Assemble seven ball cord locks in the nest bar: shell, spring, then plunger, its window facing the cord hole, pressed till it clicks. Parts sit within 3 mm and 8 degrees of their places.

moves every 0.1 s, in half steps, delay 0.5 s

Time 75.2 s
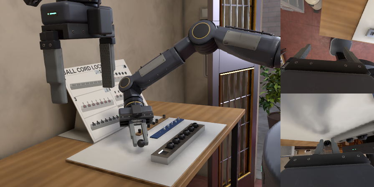C511 R496582453513564424599500517025e554503487 L477521356500600500546500589110e548444328

R502500501546500508500
R501500503559500509500
R501500503567500511500
R501500503569500511500
R501502503567500511500
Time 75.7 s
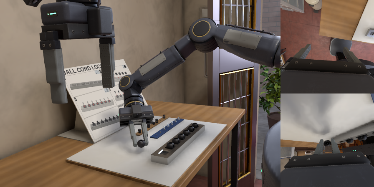C511 R496582453511571431599500517025e554498485 L477521357500600500546500589110e548444328

R501502503567500511500
R502502501569500511500
R502502501569500511500
R502504501567500511500
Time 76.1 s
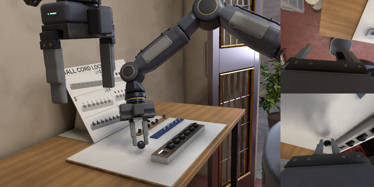C511 R496583454505595469599500516025e555479470 L477521356500600500546500589110e548444328

R503504499565500510500e491524338
R503502499556500510500
R502502501544500508500
R502502501526500504500
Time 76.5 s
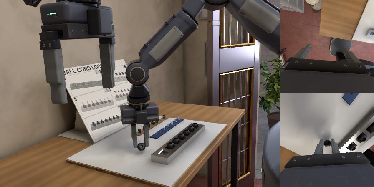C511 R496584454498599516599500516025e553470443 L477521356500600500546500589110e548444328

R502504501
R503504503
R504504502500500500510
hold
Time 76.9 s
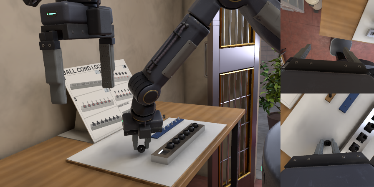C511 R495584454491585553599500516025e552476414 L477521356500600500546500589110e548444328

hold
hold
R502498501498500499500
R503498499488500497500
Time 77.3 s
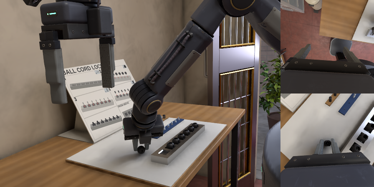C511 R495585454491582557599500516025e552478410 L477521356500600500546500589110e548444328

R503500497474500496500
R503500497457500493500
R504500495443500491500
R502498494437500491500
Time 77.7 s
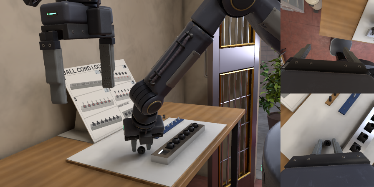C511 R496585454491582556599500516035e552478410 L477521356500600500546500589110e548444328

R502498494437500489500
R503498493437500489500
R503498493437500491500
R503498493437500491500
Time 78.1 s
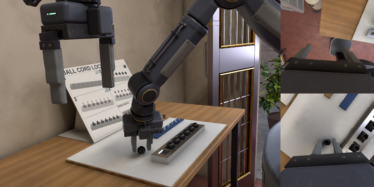C511 R496586453495595532599499517035e551472430 L477521356500600500546500589110e548444328

R503500493439500490500
R503500493449500492500
R502498494461500495500
R503498497477500497500
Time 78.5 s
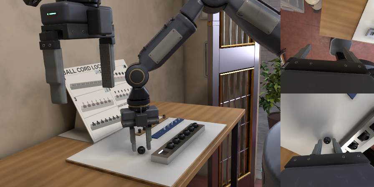C511 R496586452502599488599500517035e553475460 L477521356500600500546500589110e548444328

hold
hold
hold
hold
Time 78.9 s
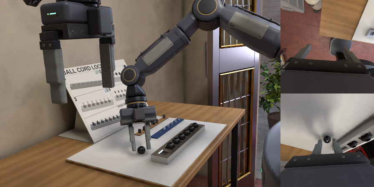C511 R496585450508588454599500517035e554486477 L477521356500600500546500589110e548444328

hold
R502500501
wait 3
R503500499500500500485
hold
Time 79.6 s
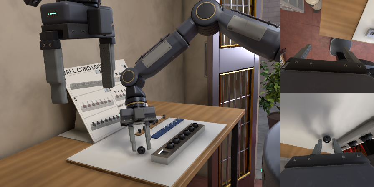C511 R496586450508587451599500517035e554488478 L477521356500600500546500589110e548444328

hold
R502498501
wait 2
R502494501500500500494
R503486499
R503480499506500502500
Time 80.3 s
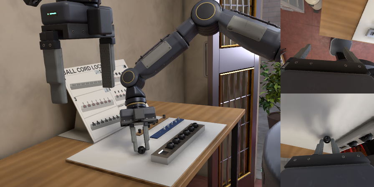C511 R496586450509587451599500517025e554488478 L477521356500600500546500589110e548444328

R503476499514500504500
R503476499528500505500
R501478498544500508500
R501482498555500508500
R502482501559500509500
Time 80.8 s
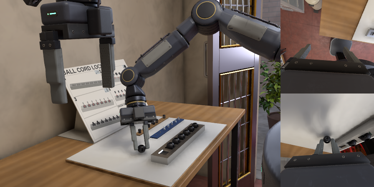C511 R496584450508587452599500517025e555486477 L477521356500600500546500589110e548444328

R502482501559500509500
R502482501559500509500
R502484501559500509500
R501484503561500510500
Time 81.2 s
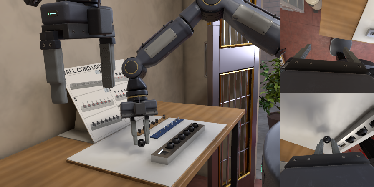C511 R496580450504598478599500517025e556474464 L477521356500600500546500589110e548444328

R501484503559500509500
R503486503559500509500e501526366
R502490505561500510500e502544369
R502494505561500510500e502562369
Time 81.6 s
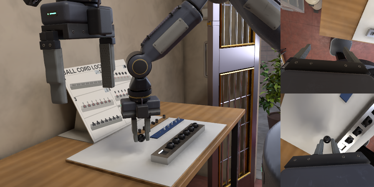C511 R496576450497598520599500516025e556466440 L477521356500600500546500589110e548444328

R501498503554500510500
R503498503546500508500
R503498503533500505500
R503498503523500503500
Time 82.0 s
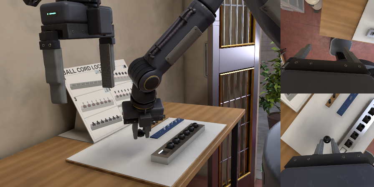C511 R496574451491581558599500516025e557470413 L477521356500600500546500589110e548444328

R501500503512500503500
R502500501
hold
hold
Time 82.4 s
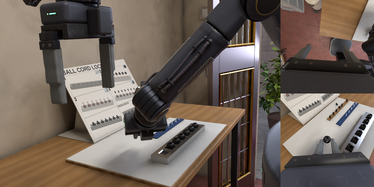C511 R496573451487557581599500516025e557484393 L477521356500600500546500589110e548444328

hold
R503508499490500498500
R503518499482500497500
R504528500474500496500
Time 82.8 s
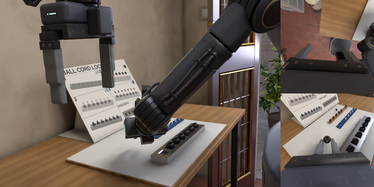C511 R496573452486553584599500516025e558486390 L477521356500600500546500589110e548444328

R504532502467500495500
R503534499469500496500
R503534499477500497500
R503530499488500497500
R503524499
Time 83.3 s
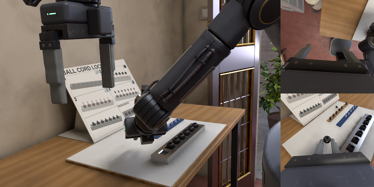C511 R496576451487560579599500516025e556483395 L477521356500600500546500589110e548444328

R502518501
R502514501
R502508501
R502504501499500502511
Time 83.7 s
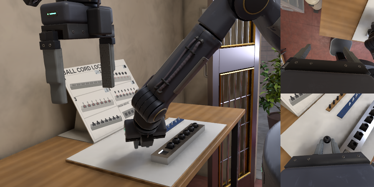C511 R496583451489574567599500516025e553481403 L477521356500600500546500589110e548444328

hold
hold
hold
hold
